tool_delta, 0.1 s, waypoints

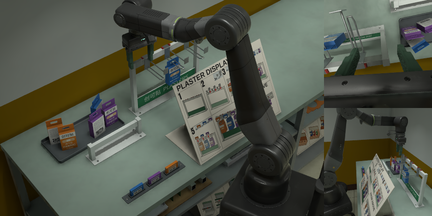R -92 1099 1457, 0 100 0, -83 0 -56, 70. Base. Camera 1363, -1 67 74, 100 2 0

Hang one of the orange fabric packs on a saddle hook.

R498613536500500512500 B500500500
